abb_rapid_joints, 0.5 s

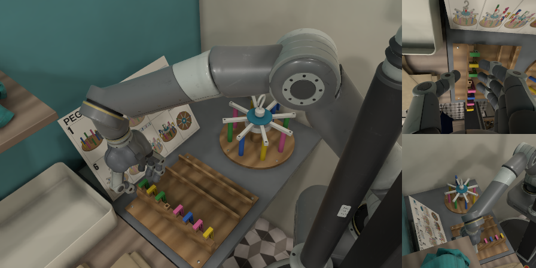R joints -91 34 1 81 -29 80 97, 77 606 148, 10 -5 -99, 89 -45 11, 38, tips 0 -32 176, 30 29 178, 0 30 178, -30 30 178. Torso joints 678. Base. Camera -388 292 847, 68 20 -71, 24 -97 -4
MoveAbsJ [-90.5,33.8,0.6,81.5,-29.2,80.4,97.3], vmax, fine, tool0;
g_MoveTo 38.0;
Set_thumb [0.0,-31.7,175.7];
Set_index [30.3,29.3,178.0];
Set_middle [0.0,29.6,178.0];
Set_ring [-30.3,29.8,177.8];
Set_torso [678.5];
Set_base [0.0,0.0,0.0];

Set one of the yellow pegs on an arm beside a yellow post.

MoveAbsJ [-90.3,34.9,0.8,84.1,-27.6,75.2,99.7], vmax, fine, tool0;
g_MoveTo 38.4;
Set_thumb [0.0,-31.3,175.5];
Set_index [30.3,29.4,177.9];
Set_middle [0.0,29.9,177.9];
Set_ring [-30.3,29.9,177.7];
Set_base [-0.1,0.0,0.0];
